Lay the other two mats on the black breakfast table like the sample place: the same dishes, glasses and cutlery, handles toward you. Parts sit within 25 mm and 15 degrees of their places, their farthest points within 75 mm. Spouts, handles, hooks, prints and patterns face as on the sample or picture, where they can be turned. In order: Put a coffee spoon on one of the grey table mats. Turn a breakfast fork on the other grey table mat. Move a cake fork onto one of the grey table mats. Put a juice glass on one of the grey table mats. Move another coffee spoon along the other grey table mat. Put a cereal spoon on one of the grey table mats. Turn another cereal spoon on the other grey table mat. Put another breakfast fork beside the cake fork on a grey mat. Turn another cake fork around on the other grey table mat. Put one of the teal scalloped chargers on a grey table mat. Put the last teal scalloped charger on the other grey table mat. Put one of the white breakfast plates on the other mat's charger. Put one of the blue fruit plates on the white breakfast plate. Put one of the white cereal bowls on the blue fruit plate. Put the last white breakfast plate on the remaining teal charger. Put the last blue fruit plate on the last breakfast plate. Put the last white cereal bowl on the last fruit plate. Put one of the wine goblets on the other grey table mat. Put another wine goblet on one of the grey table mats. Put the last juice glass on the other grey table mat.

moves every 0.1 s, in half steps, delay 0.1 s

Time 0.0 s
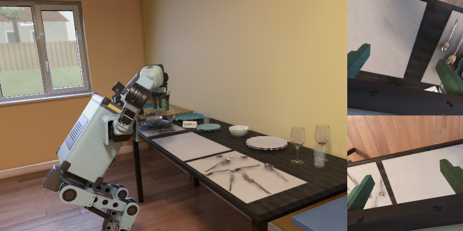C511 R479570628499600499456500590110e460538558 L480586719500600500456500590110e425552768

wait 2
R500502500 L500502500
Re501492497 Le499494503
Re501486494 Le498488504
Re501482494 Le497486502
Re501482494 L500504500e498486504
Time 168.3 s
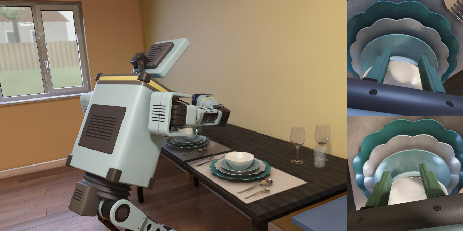C511 R531619669492599507437500422047e556575590 L504619691508599493563500577046e423549692

R487510506 L510510490
R493502500502498503500 L504500495498500497500
R501496494501500502500 L496494501499498498500
R508490490500500500500 L489490508
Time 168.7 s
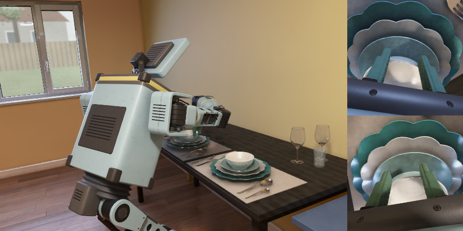C511 R531621668491599507437500422046e556576590 L504621691509599493564500577046e424550692

R514488488 L485490513500500500500
R510492493 L491492508
R505498497
L500500500
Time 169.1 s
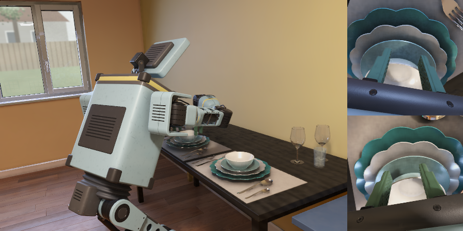C511 R533619666491599507437500422046e558576588 L502619693509599493563500577046e421550692

hold
R500496500
R500480500 L500494500
R504458499500494500540 L500486500
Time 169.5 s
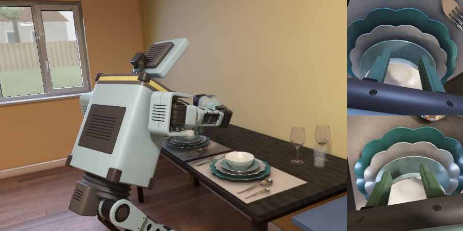C511 R533617666491599507437500422046e558575588 L502619693509599493563500577046e421549692

R518442495499474498540 L500480500
R538436488498454497540 L500480500
R552446483498438497540 L500476500
R560460481499428496530 L500470500
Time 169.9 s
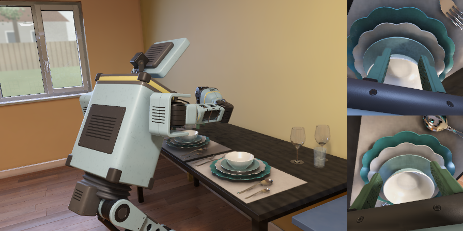C511 R541605664491600503465500406095e560567588 L502614693509599493563500577046e421547692

R562466481501426494500 L500470500
R561466482500426493500 L500472500
R560468481500424493500 L500474500
R562468481501424494500e514460485 L500478500
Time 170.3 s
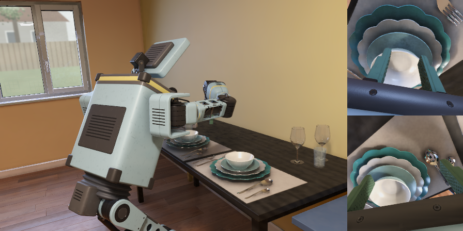C511 R552598661494600499513500401110e563562586 L502609693509599493563500577046e420545692

R562468481501424494500e515456483 L500488500
R562468481501424494500
R562468484502424496500
R562466484504426495500
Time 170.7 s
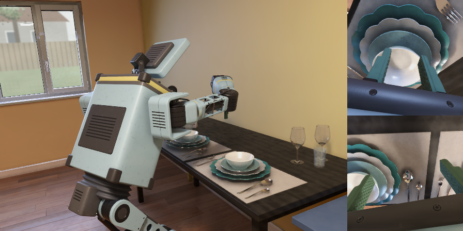C511 R566591657497600497566499425110e565554583 L502607693509599493563500577046e420544692

R561468482504426495500
R557470484503430498500
R548474489503442498500
R533482492503456498500
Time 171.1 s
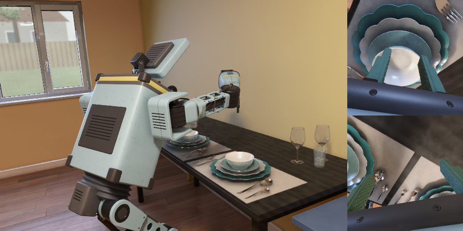C511 R580583653500600499596500473110e568548579 L502606693509599493563500577046e420544692

R517490496502476499500
hold
hold
B501500499
B504496492
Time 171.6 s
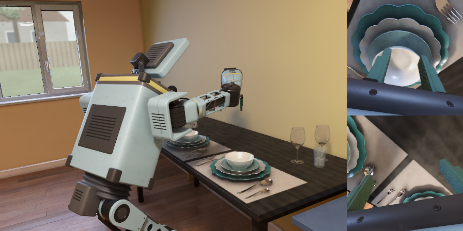C511 R582582652500600500599500484110e568547579 L502607693509599493563500577046e420544692

B511490478
B518482462
B525475448
B529471439
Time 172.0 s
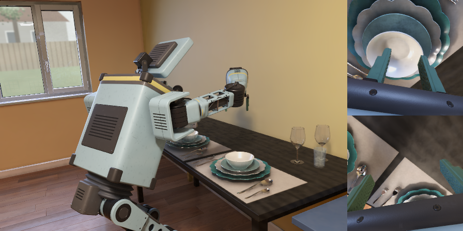C511 R593581644501600500597499477110e575547572 L515606690509599492568500573046e434544694

B532468433
B532467431
B531468434
R501500497 B528471440
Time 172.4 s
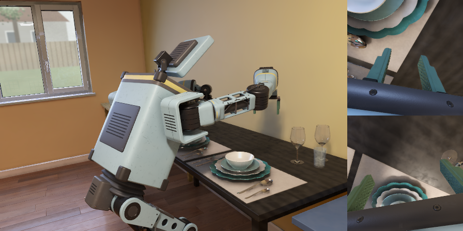C511 R628582613500600500591500458110e594547545 L560607673506599491581500558046e481544693

B523476450
B517483462
B510490477
hold
